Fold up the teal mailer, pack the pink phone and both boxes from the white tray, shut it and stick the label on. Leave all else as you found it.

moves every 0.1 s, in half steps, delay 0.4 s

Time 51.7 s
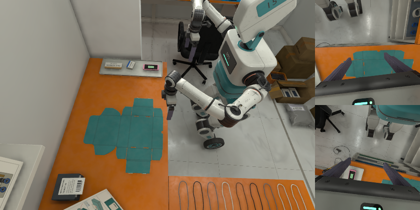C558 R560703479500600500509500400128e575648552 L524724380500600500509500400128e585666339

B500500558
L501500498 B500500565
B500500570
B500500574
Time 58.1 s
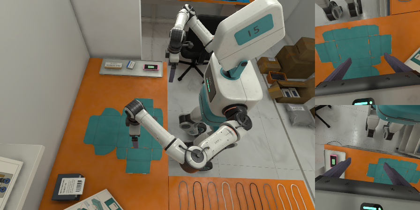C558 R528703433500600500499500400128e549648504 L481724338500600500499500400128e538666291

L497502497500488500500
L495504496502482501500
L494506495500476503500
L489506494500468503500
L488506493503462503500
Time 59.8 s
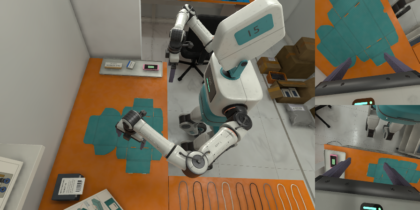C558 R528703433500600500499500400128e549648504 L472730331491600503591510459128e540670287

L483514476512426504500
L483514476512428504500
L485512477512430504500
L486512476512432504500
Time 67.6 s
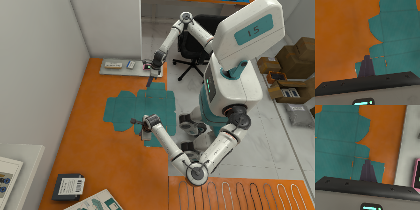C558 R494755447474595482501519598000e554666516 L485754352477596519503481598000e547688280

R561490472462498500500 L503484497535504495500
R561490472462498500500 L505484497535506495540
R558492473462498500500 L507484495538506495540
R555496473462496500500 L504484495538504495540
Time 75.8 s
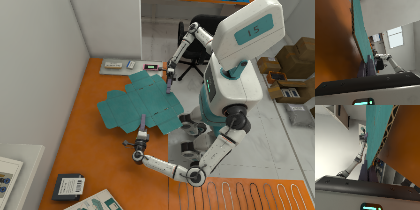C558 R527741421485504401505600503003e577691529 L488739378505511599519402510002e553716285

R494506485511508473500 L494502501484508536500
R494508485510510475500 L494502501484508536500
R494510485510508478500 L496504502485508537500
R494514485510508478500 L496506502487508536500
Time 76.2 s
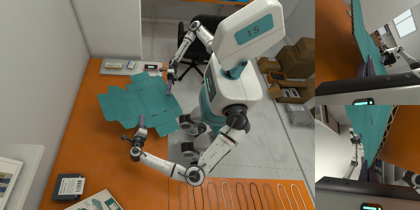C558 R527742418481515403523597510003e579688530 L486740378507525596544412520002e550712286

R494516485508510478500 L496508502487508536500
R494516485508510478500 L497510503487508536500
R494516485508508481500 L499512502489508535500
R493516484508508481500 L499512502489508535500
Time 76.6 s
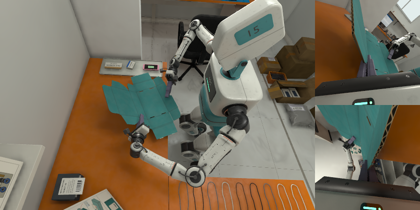C558 R526744415478526406540590515003e577686530 L484741378504538592567430526002e550708284

R493516484506508479500 L499514502489508535500
R494516485506508479500 L502514501491508536500
R494516485506508479500 L502516501491510536500
R494516485506510479500 L502514501491510536500
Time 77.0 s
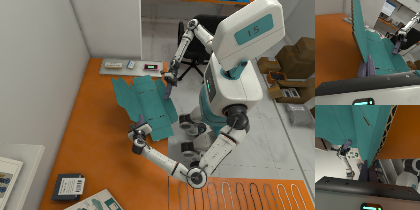C558 R524747412477534409554582517003e573685528 L484743378498547588584453527002e551707282

R493516487504508483500 L502514501491508536500
R494514488504506485500 L503514500493506538500
R496512489504506488500 L507512501494506536500
R496510492502504491500 L507510501494504536500
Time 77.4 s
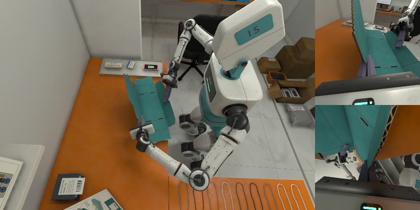C558 R523751408477541412567573516003e567683526 L484746379490552585595480523002e553707280

R498510493501504493500 L509512502493504538500
R498510493501504493500 L509512502493504538500
R498510493502504491500 L507512501495506537500
R496510492502504491500 L507514501495506537500
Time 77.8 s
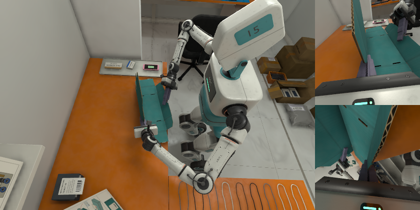C558 R522754406477546414574565515003e562683523 L485749379479553582598509520002e558708277

R496508492501504493500 L506514499495504537500
R498508493501504493500 L507516501495504537500
R498510493501504493500 L507516501495506537500
R498510493501504493500 L506516499497506536500
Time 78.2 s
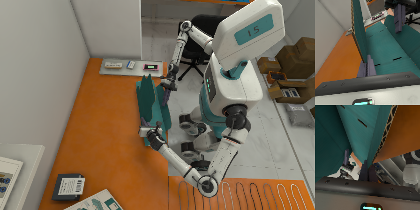C558 R521756405477547415578561513003e560684522 L487752379466549580592537516002e563709274

R498506496 L503510500498504524500
R501502498499500494500 L500504500501502506500
R498500499501500483500 L494498501503502484500
R496498499503500471500 L490494500505500468500
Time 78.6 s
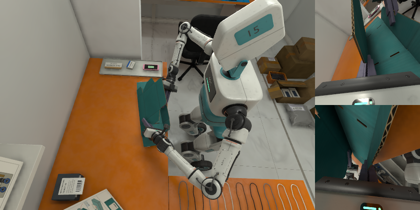C558 R520758403476549416581558511003e558686521 L488756379456542580578562511002e569712272

R496496499504498467500 L488494498506500464500e470486509
R493496499505498465500 L488494498505500463500e468486510
R493498499505500465500e450422434 L488496498505500463500
R493498499505500465500e466450450 L488496498505500463500
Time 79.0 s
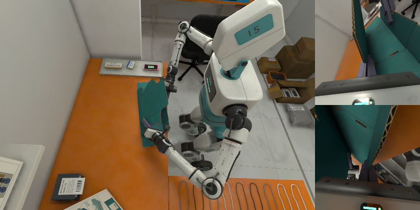C558 R520758402479552417585551510003e555684519 L488756379458542580579561510002e570713273

R493498499505500465500e476472463 L488498498505500463500
R492500501504500467500e480482468 L487498500503500464500
R492502501506500467500e480488468 L486500499503500464500
R493500499506500467500 L487502497503500464500
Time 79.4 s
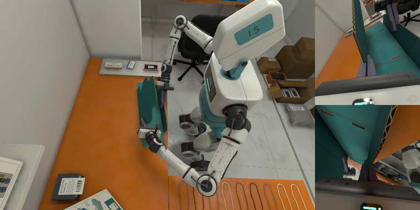C558 R518757402493557418595529512003e544666507 L485754378471549582593535512002e563711275

R493502499506500467500e476496463 L487502497503500464500
R491502498506500467500 L485504496503500464500
R491502498505500468500e478506464 L484504497503500464500
R491502498505500468500e480516471 L486506499502500466500
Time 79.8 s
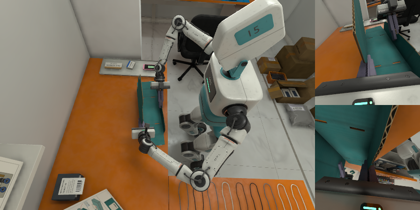C558 R516756402508560420599504513003e540662500 L482754378486552584599507512002e555710280

R491502498505500468500e480524474 L486506499502500466500
R493504499504500470500e482526475 L488506498502500468500
R496504499502500481500 L493504499501500480500
hold
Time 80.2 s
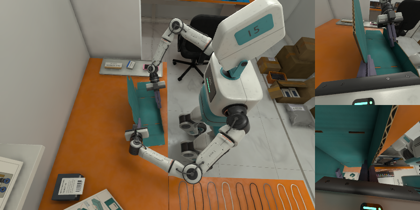C558 R514757402522559422597480513003e535662493 L479754378501551586597478512003e547710288

hold
L500502500497500500527
R500500500
R500500500501500498500
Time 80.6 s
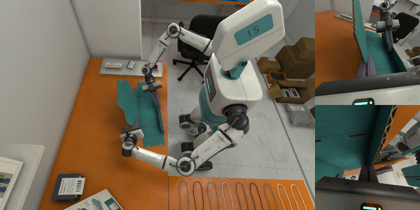C558 R513757402532556423592463512003e532667488 L477755377511547588590459511002e541710296

hold
hold
hold
R500502500500500503500 L499498494501500498500
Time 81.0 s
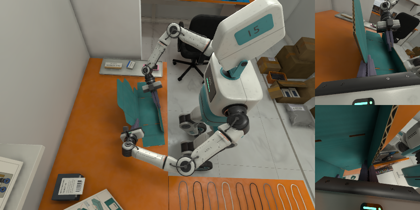C558 R513757402532556423592463512003e532667488 L477755377510548587591459512004e541710296

R504500501499500514500e513500526 L506500464502500488500
R509500502497500529500e525502549 L514500429502500478500
R510500503496500533500e530506555 L516500413503500474500
R510500503496500533500e529510550 L521498420503500474500
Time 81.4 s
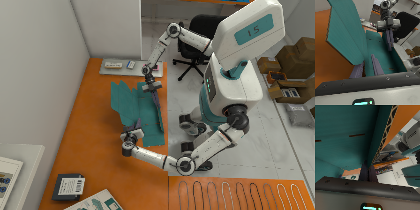C558 R513757402532556423592463512003e532667488 L477755377511548587590459512029e541710296

R510500500495500535500e532514549 L536494455503500484500
R510502500497500536500e532522546 L550488492
R510502500495500535500 L549480522
R509502502495502535500 L538474541
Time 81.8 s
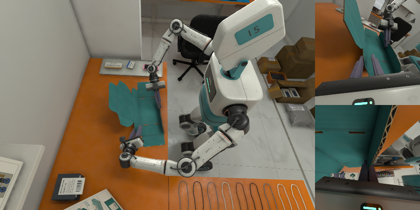C558 R514757402519559422598484512003e536667497 L480755362517544588583445511029e541709294

R509504502495500535500 L527476555
R510504500495500535500 L518480561
R510504500495500535500 L507490562
R511504499495498535500 L494500562
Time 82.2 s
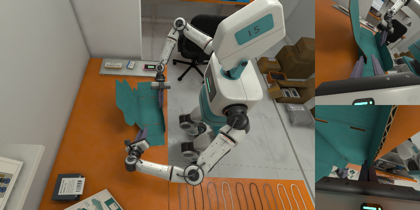C558 R517757402503560420598512512003e544671507 L490751362519543588580442511030e548709286

R511506499495498535500 L477512556500502500500
R510506500496498533500 L468518546
R504504501498498519500 L477514525
R503500500 L493504505
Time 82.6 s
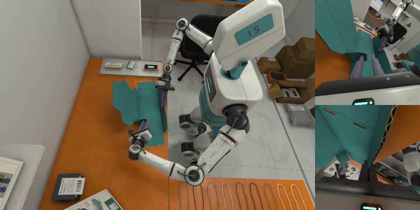C558 R519757403486555418591539511003e550676515 L493748375519543588580441511030e549709285

R501500498 L518494484
L537486471
L535488456
R500500500500500500500 L524494448
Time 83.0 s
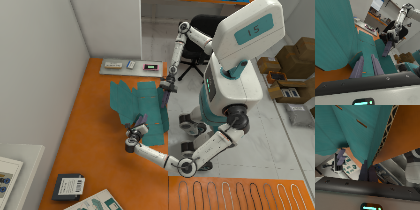C558 R520758403476550417582556510003e557685520 L488751383520543588580441510029e543711294

L515500443
L514502444502500501500
L529506454500500513500
L552510468500500526500
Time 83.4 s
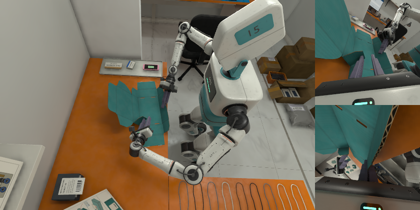C558 R520758403477550416582556510003e557685520 L494749375520543588581442511029e548710286

L560512474499500533500
L559512475499500533500
L559512475499500533500
L560510477499500533500
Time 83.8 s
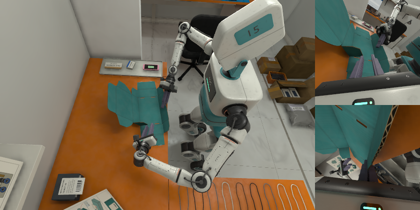C558 R520758403477550416582556510003e557685520 L500749364516544588584447511029e556708279

L560510477500500531500
L557512477500500531500
L555512486500498531500
L549514503500498528500
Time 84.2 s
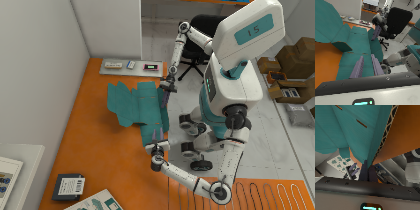C558 R520758403477550416582556510003e557685520 L513752359504548588595471512029e573704267

L517522529501500518500
L481526546
L458504536
L448476517e463518511
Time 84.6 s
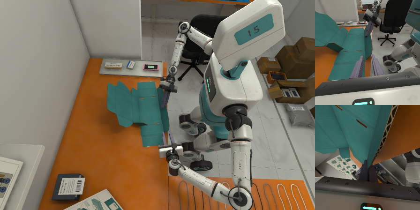C558 R520758403477550416582556510003e557685520 L526755355491547588599495514029e589693260

L446468518
L448470532
L457478547
L465486556
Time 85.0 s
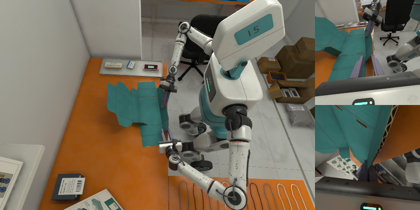C558 R520758403476550417582556510003e557685520 L521757363489546588599500513030e586698262

L478496562
L488502560
L494502539
hold
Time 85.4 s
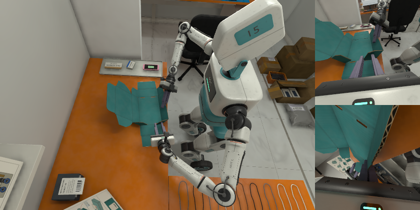C558 R520758403476550417582556510003e557685520 L512751369489547588599500513030e577702265

hold
hold
hold
L497486469
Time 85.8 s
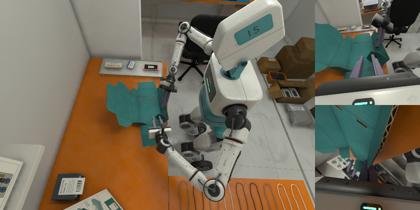C558 R520758403476550416582556510003e557685520 L508751381489547588599500513030e569707270

L491472438497500500540
L483472422493500499540
L479480418490500500540
L474490412484500497540
L467496407480500496540
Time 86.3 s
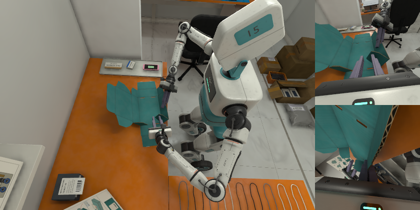C558 R520758403477550416582556510003e557685520 L508750378489547588599500513029e570706269

L464500404477500497540
L466500405478502498540
L469508405480500496540
R500498500 L475520410481500498534
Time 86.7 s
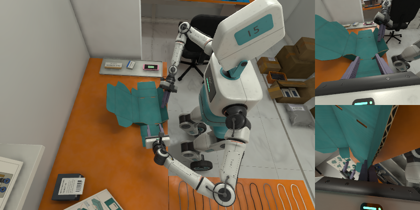C558 R520758403477550416582556510003e557685520 L504745360489554584599500513070e575699265

R503490500495500506500 L487542430488500498500
R504478501489500514500 L498562455496500499500
R503472503485500516500 L501568483
R502474504485502516500 L498556509e492512507
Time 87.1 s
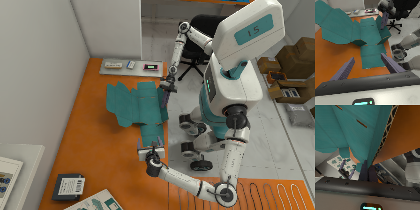C558 R520758403477550416582556510003e557685520 L496746339490567574599500513110e574696264

R502484504490502510500 L497534529
L494510539
L495502545
R498502499 L494498542
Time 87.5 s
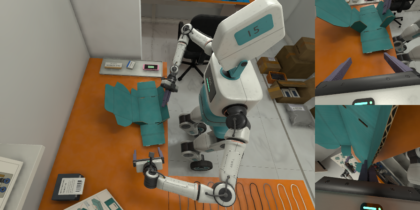C558 R521754403473542413578563507003e564692523 L495757328491570571599500513127e573698265

R498508496501500496500 L495492532509502492500
R498512496506498492500 L496486520520504485500
R498516496509498489500 L495482516524504483500
R500518497510498488500 L497482516522502482500
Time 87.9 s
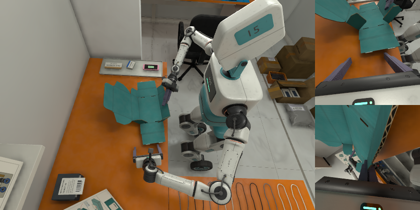C558 R521752404471537412575566503003e570696525 L494762336491570570599500513127e570700267

R500518497510496488500 L497482516522502482500
R498518499510496488500 L495484519524502483500
R500512500508498493500 L493492538523504488500
L489498558519506492500
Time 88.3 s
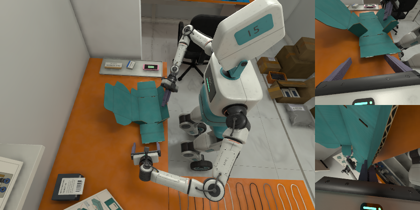C558 R520755403473542414578562506003e564692523 L493759341499562578599489510127e565703270

R501500498 L489502571518506494500
L489502571518506494500
L488502565511508496500
L490500564503508500500
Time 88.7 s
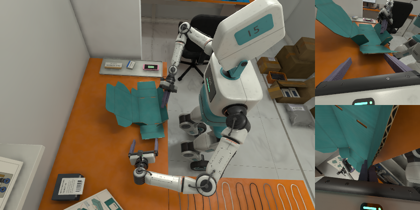C558 R520758403476550417582556510003e557685520 L492756346508547588597476504127e559708276

L491500562502508501500
R501500498501498498500 L493502556502508504495
L503498538497506516500
R500500497501498496500 L515494517496504527490
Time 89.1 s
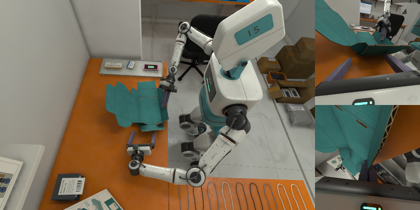C558 R520758403477550416582556510003e557685520 L489757361515536592596472495127e551714286

R497498497504498483500 L515494504495502525500
R493496497504498470500 L509494502496502517495
R490496497505498463500 L504494501500502513500
R488498498506500461500 L506494502501502511493
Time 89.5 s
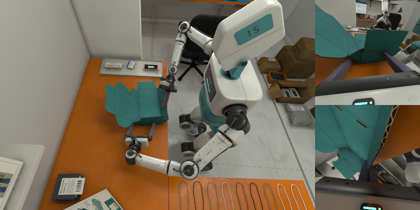C558 R520758403477550417583555510003e557685520 L488756373519537591597478488121e547715292

R490498497506500461500 L507494501498504512500
R488500498505500463500 L509494502498504512493
R487500497506500464500 L507494503500506510500
R487500497505500465500 L509496502499506507500e501490493
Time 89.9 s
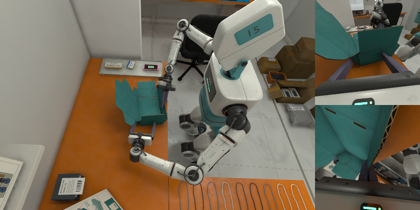C558 R519757403488556418592538512003e551677515 L491755373515542590599493487112e550715287

R491500498503500477500 L506498502499504504500
hold
R498502499 L500498503502500501500
hold
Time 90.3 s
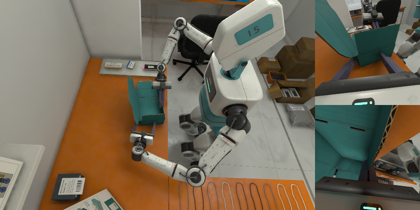C558 R517756402505560420599510514003e544670508 L492754373514544589599501484099e552714285

hold
L500494503503498484503
L500488503505496468504
L500486503506494464500
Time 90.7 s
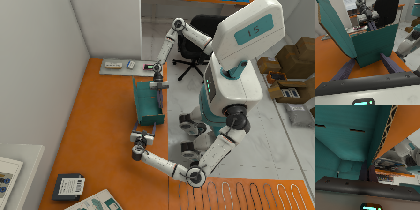C558 R516756402511560421599500514003e542669505 L493754373514545588598503483099e552713284

L500484503506494464507
L500486503505494463500
L499486504505492463500
L500490510500486472500
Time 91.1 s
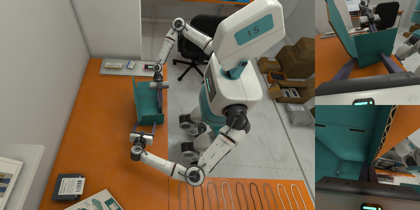C558 R516756402511560421599500514003e541669505 L493752374518542589598492484098e550713286

L500494516492482481495
L501502521484482495500
L500508526478484508491
L501510524473488517500
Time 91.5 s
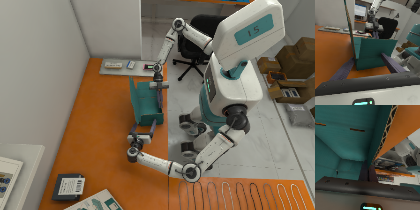C558 R516756402511560421599500514003e541669505 L493749374523532592593466488106e547714290

L498516522470490522500
L500520516470494522500
L497518503472492519505
L498512493478482511500
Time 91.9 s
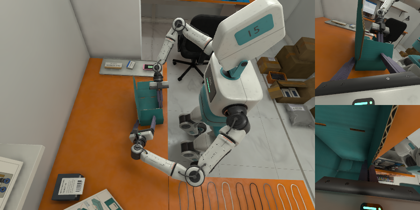C558 R516756403511560421599500513003e542669505 L492748377514540590592460504099e551711284

L498510483485470506512
L499508479487464503500
L501506480489464501507
L499506479490464502500
